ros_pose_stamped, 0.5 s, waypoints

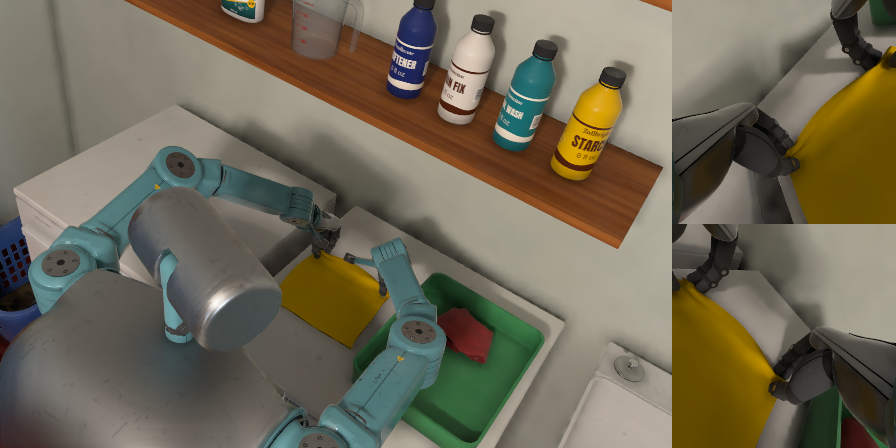R 689 -32 865, 0 0 -100, 99 16 0, 14, tips 15 30 124, 21 58 126, 4 59 125. L 680 148 866, 0 0 -100, -100 6 0, 15, tips 14 -30 125, 21 -62 125, 4 -59 125. Base. Camera -306 -416 1982, 65 36 -67, 58 -80 14
right_pose: {position: {x: 0.6887, y: -0.0322, z: 0.8654}, orientation: {x: -0.650, y: -0.760, z: 0.000, w: 0.000}}
right_gripper: {position: 0.0137}
right_thumb: {thumb_x: 0.0145, thumb_y: 0.0299, thumb_z: 0.1239}
right_index: {index_x: 0.0209, index_y: 0.0584, index_z: 0.1257}
right_middle: {middle_x: 0.0042, middle_y: 0.0588, middle_z: 0.1253}
left_pose: {position: {x: 0.6801, y: 0.1478, z: 0.8662}, orientation: {x: -0.686, y: 0.727, z: -0.001, w: 0.001}}
left_gripper: {position: 0.0154}
left_thumb: {thumb_x: 0.0145, thumb_y: -0.0301, thumb_z: 0.1247}
left_index: {index_x: 0.0210, index_y: -0.0615, index_z: 0.1254}
left_middle: {middle_x: 0.0040, middle_y: -0.0595, middle_z: 0.1253}
base: {forward: 0.0000, left: 0.0000, turn_left: 0.000}

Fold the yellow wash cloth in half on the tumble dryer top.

right_pose: {position: {x: 0.6825, y: -0.0336, z: 0.8608}, orientation: {x: -0.650, y: -0.760, z: 0.001, w: 0.000}}
right_gripper: {position: 0.0000}
right_thumb: {thumb_x: 0.0153, thumb_y: 0.0382, thumb_z: 0.1242}
right_index: {index_x: 0.0210, index_y: 0.0469, index_z: 0.1246}
right_middle: {middle_x: 0.0042, middle_y: 0.0490, middle_z: 0.1250}
left_pose: {position: {x: 0.6737, y: 0.1491, z: 0.8613}, orientation: {x: -0.687, y: 0.727, z: -0.001, w: 0.001}}
left_gripper: {position: 0.0000}
left_thumb: {thumb_x: 0.0148, thumb_y: -0.0404, thumb_z: 0.1248}
left_index: {index_x: 0.0210, index_y: -0.0514, index_z: 0.1257}
left_middle: {middle_x: 0.0040, middle_y: -0.0496, middle_z: 0.1257}
base: {forward: -0.0001, left: 0.0000, turn_left: 0.000}
